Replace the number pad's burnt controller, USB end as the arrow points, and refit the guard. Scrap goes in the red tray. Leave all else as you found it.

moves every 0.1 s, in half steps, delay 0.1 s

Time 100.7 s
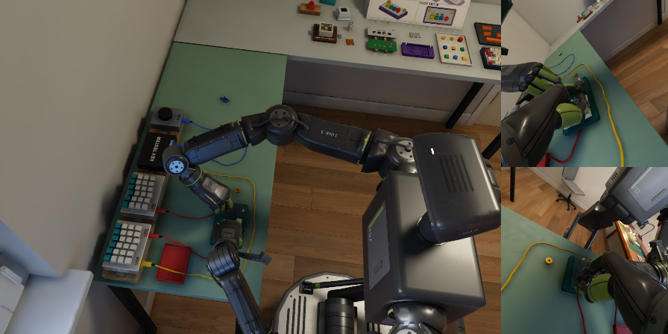C557 R491774395505600499597495475004t522539624i524556626m506560626r490540563l479540557e532714421 L502785368500599511496511401000t533422594i529391621m506460564r490462559l478462555e534763278

R497498490500470500500t493495500i500504499m500501499r500500502l500500502e493498475
R499496494499530502500t494492500i500508500m500504499r500500502 Li498518505
R501494498502580501500t497493500i500506500
R500490503500608500500i499505500r500500501l500500501e529504580
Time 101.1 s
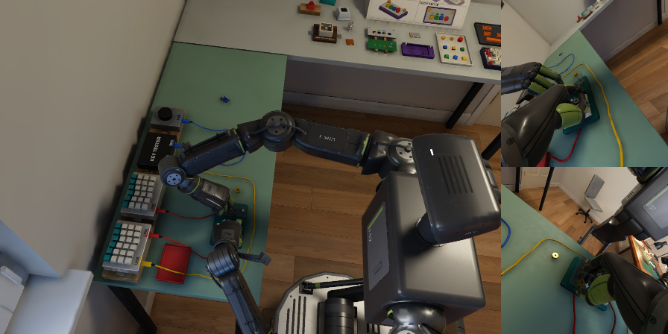C557 R490774394505600499598495481015t516532624i524562625m506562625r490541565l479539559e530713416 L502785367501599511496511401000t533422594i529389621m506460564r490462559l478462555e534763278

R502492501500616500500e548494601
R503494502500616500500i500501500m500501500e561494610 Li497519505
R503494502500618500500
R504498501500618500500i500499500e582486603
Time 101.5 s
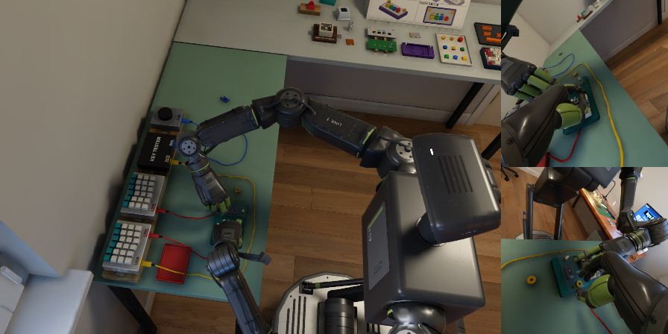C557 R490773394503600496550495414022t515529624i524565626m506565625r490541566l478539560e540712436 L502785368500599510496510401000t533422594i529390622m506460564r490462559l478462555e534763278

R503496500500616500500
R503496500500606500500
R501498498499590502500e557466544
R502498497499578502500 Le500500507
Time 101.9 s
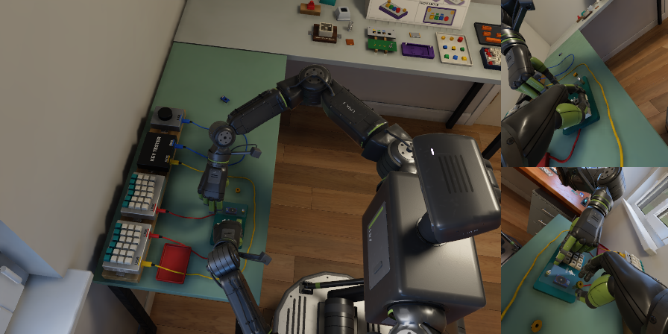C557 R491773394499600496471496404022t515528624i524565626m506565625r490541566l478539560e557708454 L502785368500599510496510401000t533422594i529390622m506460564r490462559l478462555e534763278

R502498497500566500500e523452512
R501496496500554500500
R505502496500546497500
R503496495498542499500e500466493 Li497518504
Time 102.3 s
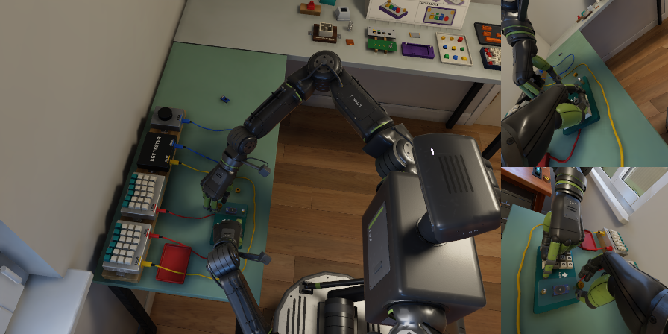C557 R491773394496600497429495430022t515528624i524565625m506565625r490540566l478539560e562695456 L502785368500599510496510401000t533422594i529390622m506460564r490462559l478462555e535764278

R503498495501542498500e501490498
R505500496501544498500e506522509
R502500497501554498500e505550513
R498500499501566498500e499564509
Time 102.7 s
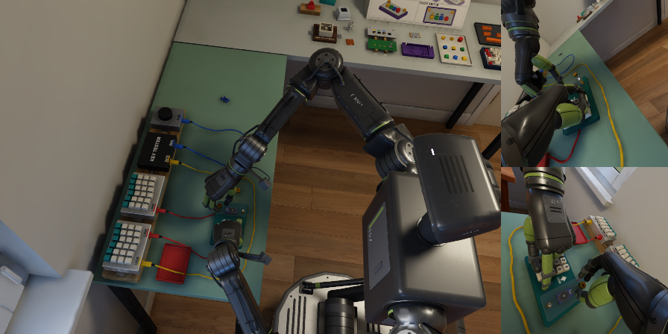C557 R491773394496600498411495454022t515528624i524565625m506565625r490540566l478539560e563696457 L502785368500599510496510401000t533422594i529391621m506460564r490462559l478462555e535763278

R497498498503572500500e485560497
R498498499503586500500 Li498517504
R500498497503604500500
R498500496504614498500e416512428
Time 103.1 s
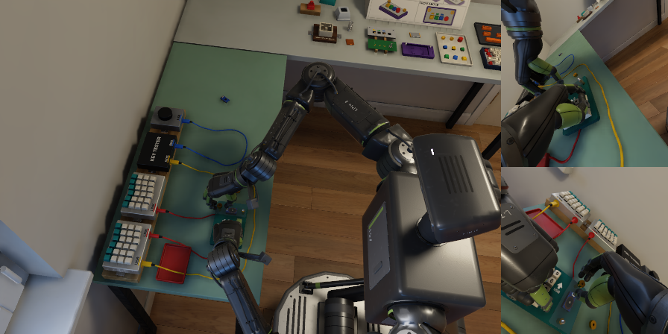C557 R491773394495600500403495523022t515528624i524565625m506565625r490540566l478539560e555708453 L502785368500599510496510401000t533422594i529391621m506460564r490462559l478462555e535764278

R497500498504616498500e412500413 Le500496503
R497502498506616499500 Li498517504
R500506497505616496500e430502406
R501506498503616495500e441468401 Le499498502
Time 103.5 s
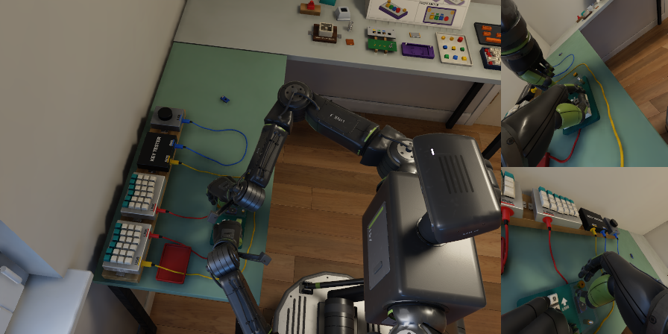C557 R490773394497600503445495584022t515528624i524565625m506565625r490540566l478539560e542710440 L502785367500599510496510401000t533422594i529390621m506460564r490462559l478462555e535763278

R500504500504614498500e451446401
R498500499504578501500e472464433
R501498498502532501500
hold
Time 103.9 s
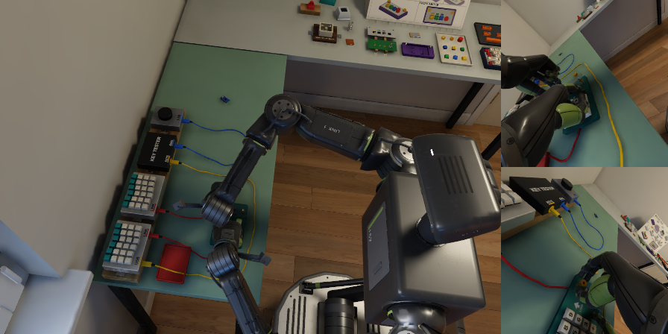C557 R490774394500600506509494599022t515528624i524565626m506565625r490540566l478539560e532703421 L502785367500599510496511401000t533422594i529389621m506460564r490462559l478462555e535763278

R504498501
Rt500503500i499495499m500497500 Li497518505
Rt500505500i499494500m500496500
Rm500496500
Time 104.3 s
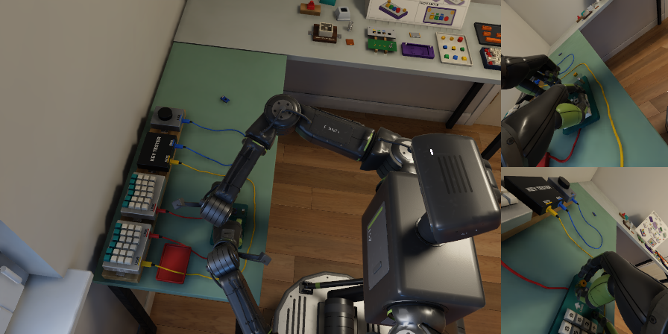C557 R490774394500600505510495599018t515531624i525564626m506563625r490540566l478539560e532703421 L502785367500599510496510401000t533422594i529390621m506460564r490462559l478462555e535763278

Rt500504500i499494499m500496500
Rt500504499i499495498
Rt501510497i498493498m500495498r500500497l501500498 Li497519505
R504500498500496497500t502515495i498491497m500493497
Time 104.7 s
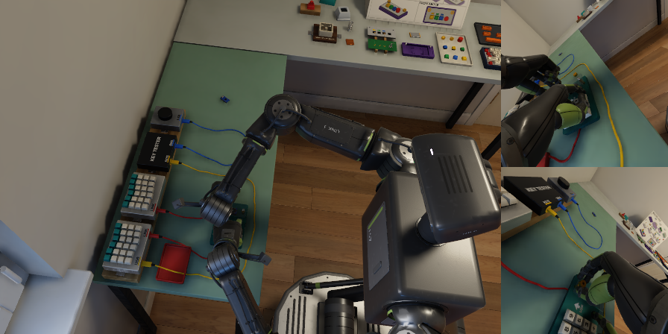C557 R490774394500600505510495599009t515535624i524559625m506560625r490541565l479539559e532703421 L502785367500599510496510401000t533422594i529390621m506460564r490462559l478462555e535763278

R502500501498460499500t501510497i499495499m500495498r500500497l501500497e508482516
R503500502497414500500i499494498r500500497
R505498503497388500500t499508497r500500497l500500498
R506500502497382500500t499511496m499495498r500500497l500500498e549470577
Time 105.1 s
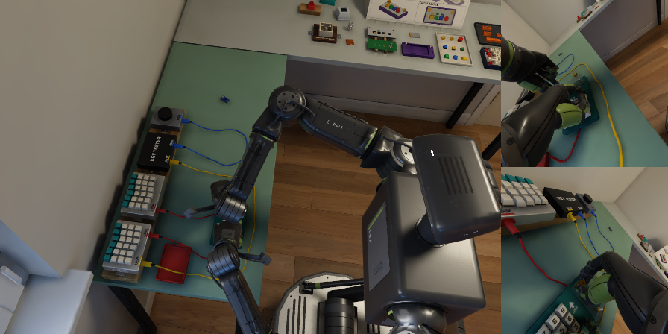C557 R490774394498600505458495591008t516536624i524558625m506558625r490540561l479540556e537698429 L502785367500599510496510401000t533422594i528390621m506460564r490462559l478462555e535764278

R504500501497382500500t499513496i499493498r500500497l500500498
R504498501497382500500t500514495m500495497l500501498e570484587
R504498501496382502500i498492497r500501497l500501498
R503498500496384502500i498491497m500493497l500501498e579492576
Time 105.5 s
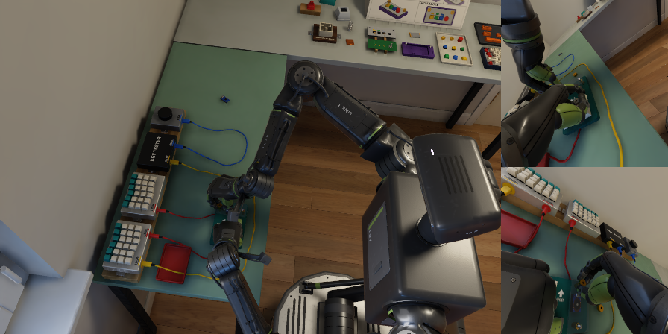C557 R491774394496600502407495536007t516537623i524558625m506559625r490540559l479540554e547694443 L502785367500599510496510401000t533422594i529390621m506460564r490462559l478462555e535764278

R503498500496398502500l500501498
R502498497496418502500t500513496r499501499e535478523
R502498497497430500500
R502496497497440500500
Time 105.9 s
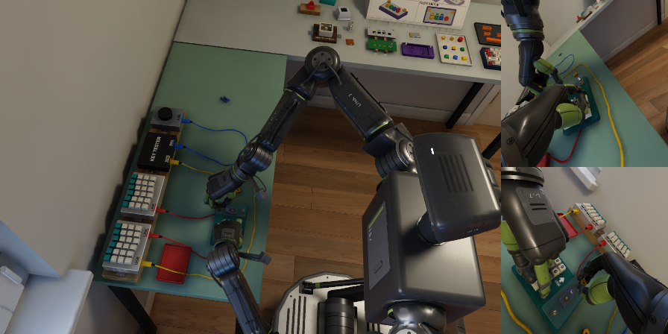C557 R491774395496600499406495466006t514538623i524557625m506560625r490542557l478541552e559691454 L502785368500599510496510401000t533422594i529391622m506460564r490462559l478462555e535763278

R500496497498456503500t502511496i499492497m500493497r500501499e490458476
R498496499498470503500t502509497i499494498m500494498e496490492
R496496499499476502500t502507498i499496499m500495499r500501499
R497496498499476502500t502506498i499497499m500496499 Li497517505
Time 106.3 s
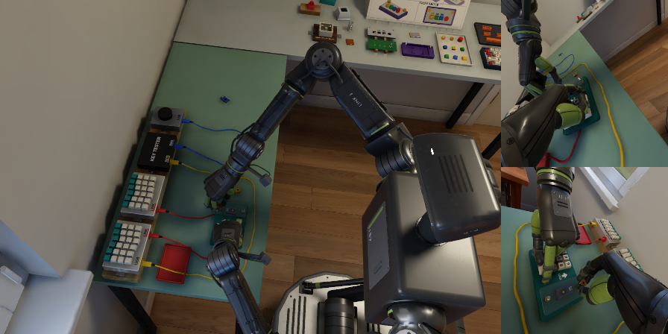C557 R491774395496600497421495439007t514537624i524557625m506559625r490542556l478541551e558684450 L502785368500599511496511401000t533422594i529391622m506460564r490462559l478462555e535763278

R497496498499474502500t501503499i499498499m500498499
R498496499500472500500t500502499i499499499m500499499r500500502l500500501
R500496497502472501500r500499503l501499502e509556519
R500496497500474503500t499504499r500499503 Li498516504
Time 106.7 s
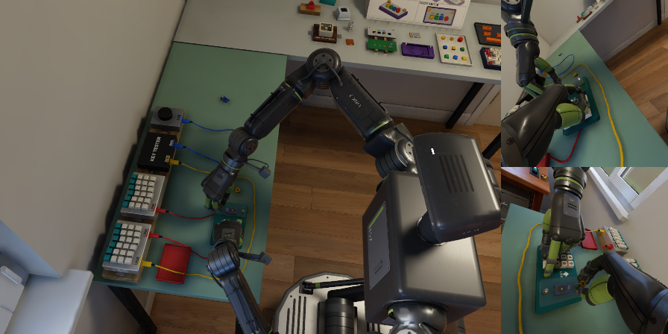C557 R491774394497600496435495424009t515534624i523557625m506559625r490542557l478541552e561695456 L502785368500599511496511401000t533422594i528391622m506460564r490462559l478462555e535763278

R498498499500464500500t500510497i500496499m500498499e498554506
R498498499500442500500t500512497i500495499m500496499r500501499l500501499 Li498515504
R498498499499426502500t500514495i499494498m500495498r500501498
R497498498499412502500i498493498l500501498
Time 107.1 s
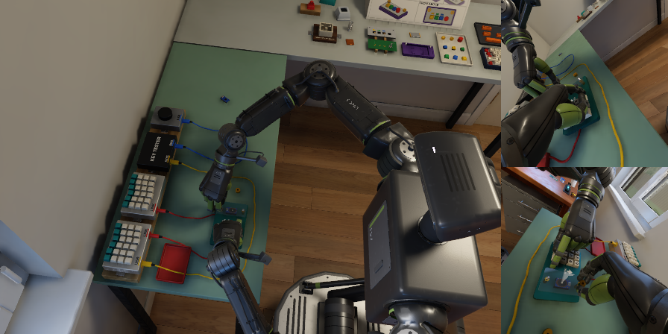C557 R491774395499600495464495407007t515536624i524557625m506558625r490542558l478541553e560707457 L502785368500599510496510401000t533422594i529391622m506460564r490462559l478462555e535763278

R497498498499396502500t500512496i498494498r500501498e429522437
R497498498499384502500t500509497i499495498m500496498 Li498514503
R496498495500380503500
R498500496500382503500t499508498i499496498m500497499e420504389
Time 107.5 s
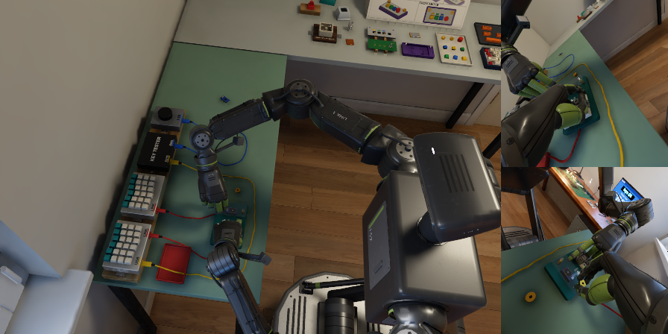C557 R491774395502600495541494409007t515536624i524557625m506558625r490543556l478542551e547713445 L502785367500599510496510401000t533422594i529390621m506460564r490462559l478462555e535763278

R498498496502382501500 Li497515504
R498498496503380502500t499511497i499495499m500497499e445492387
R498500496502380501500i499494498
R500498497502410501500t500506498i500497499m500498499
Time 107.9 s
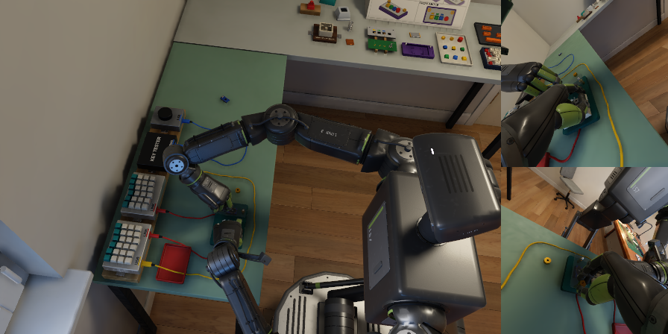C557 R491774394505600497596495474007t515536624i524557625m506558625r490543556l478542551e532714422 L502785367500599510496510401000t533422594i529390621m506460564r490462559l478462555e535763278

R501498498504466501500t500499500i500500499m500499500
R501496498504526501500t500497500i500503500m500502500e503496507
R500494500503578502500t500496500i500505500m500505500 Li498516505
R500492503503606500500t499496500i500505500m500506500e528502574
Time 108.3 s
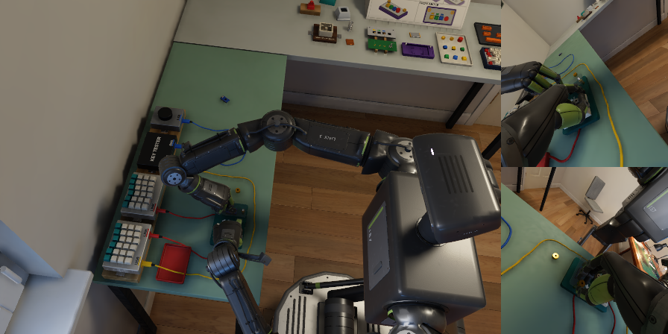C557 R491774394505600498596495473013t516532624i524560625m506560625r490543556l478542551e531713419 L502785367500599510496510401000t533422594i529389621m506460564r490462559l478462555e535764278

R500490503501616498500i499503500e543494595 Li498517505
R500492503503616500500r500499502l500499502e559492606
R502494504503618500500t500499500i500501500m500501500r500498506l500499503e574488610 Le498498506
R504496501500618500500i500501500r500499504l501497504
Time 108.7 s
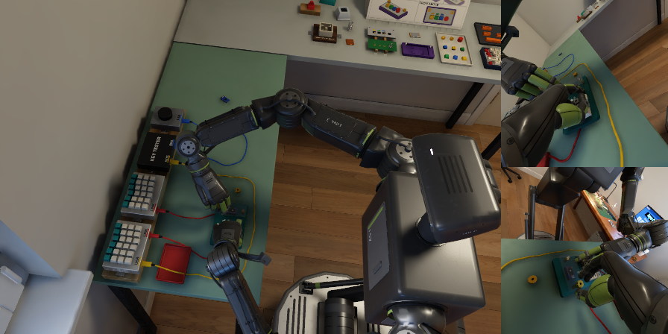C557 R490773394503600496552495415019t515530624i523563625m506564625r490543557l478541552e539712435 L502785367500599510496510401000t533422594i529390621m506460564r490462559l478462555e535764278

R503496500502618501500i500501500r500497504l501499505e585478590 Li497517504e499498504
R503498500500608500500r500498504l500500503
R501498498499590502500l500500503e555468544
R501498498502578501500i500501500 Le496496502
